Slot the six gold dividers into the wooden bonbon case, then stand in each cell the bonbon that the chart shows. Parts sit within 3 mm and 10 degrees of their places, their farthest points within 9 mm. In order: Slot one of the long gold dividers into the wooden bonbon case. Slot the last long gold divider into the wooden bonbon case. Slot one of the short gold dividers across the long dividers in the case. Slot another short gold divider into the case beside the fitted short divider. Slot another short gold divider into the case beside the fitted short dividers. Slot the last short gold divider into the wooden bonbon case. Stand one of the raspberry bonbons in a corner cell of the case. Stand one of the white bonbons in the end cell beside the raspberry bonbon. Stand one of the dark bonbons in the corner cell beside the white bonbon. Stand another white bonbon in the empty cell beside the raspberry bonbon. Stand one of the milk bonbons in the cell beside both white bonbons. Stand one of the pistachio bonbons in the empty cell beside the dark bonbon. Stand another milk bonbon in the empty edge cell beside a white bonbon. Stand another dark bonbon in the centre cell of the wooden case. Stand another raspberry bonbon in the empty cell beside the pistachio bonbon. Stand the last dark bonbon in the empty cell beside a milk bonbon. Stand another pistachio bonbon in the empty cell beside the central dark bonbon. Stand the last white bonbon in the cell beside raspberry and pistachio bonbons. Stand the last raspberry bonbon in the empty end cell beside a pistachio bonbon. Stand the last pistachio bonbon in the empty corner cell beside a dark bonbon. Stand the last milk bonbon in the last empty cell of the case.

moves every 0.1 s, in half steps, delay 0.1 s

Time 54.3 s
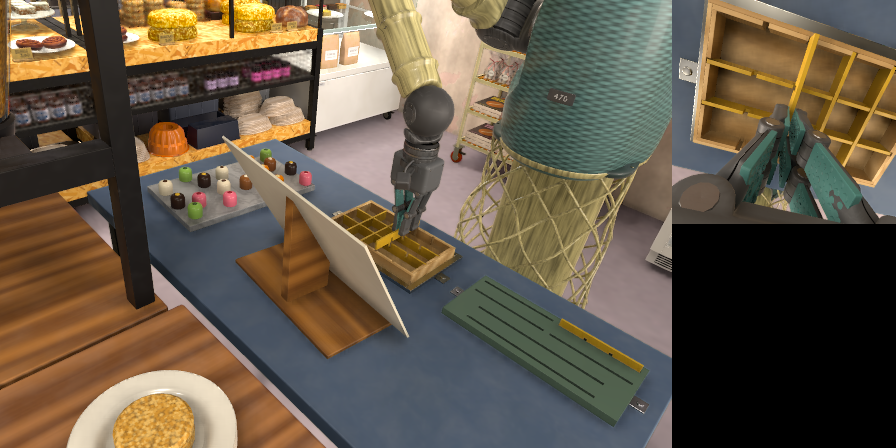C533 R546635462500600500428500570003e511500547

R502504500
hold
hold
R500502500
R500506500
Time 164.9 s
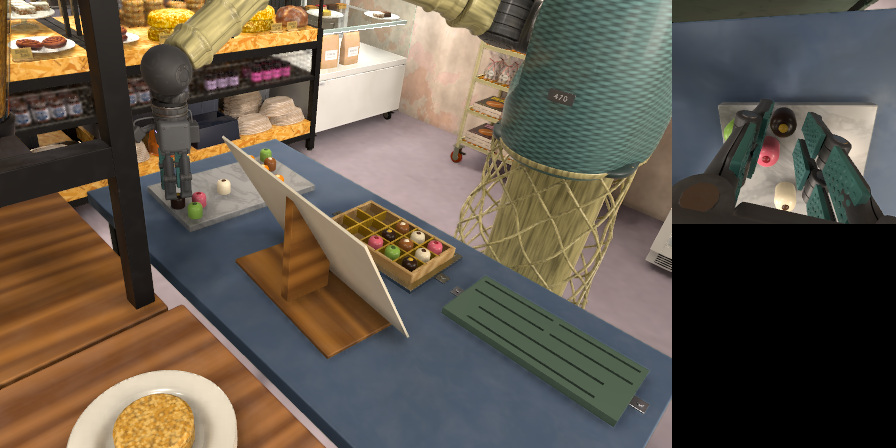C533 R431633475499600500457500590032e492528567

R502512500
R502506500
hold
hold
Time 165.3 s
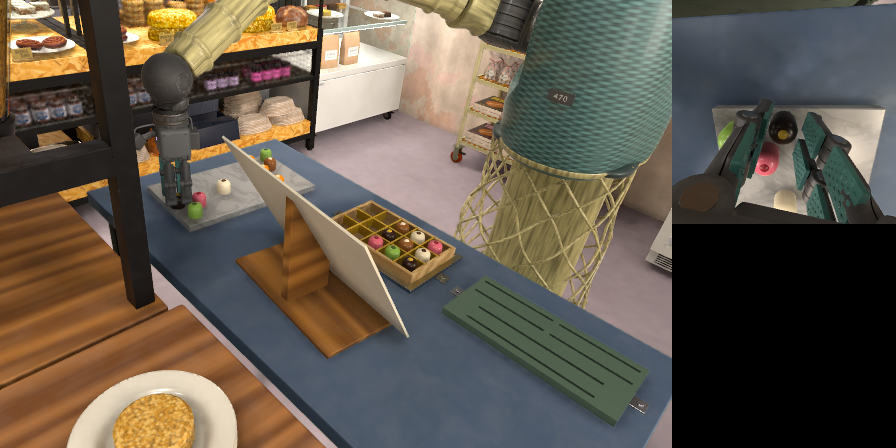C533 R430636475499600500456500590032e492530566

R502498500500500500491
hold
hold
hold
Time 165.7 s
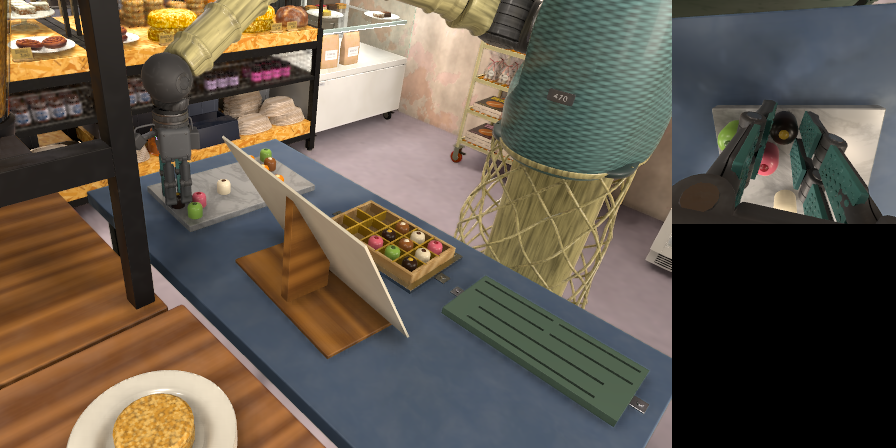C533 R431636475500600500456500590026e492530566

hold
R500498498500500500496
hold
hold
R502500500
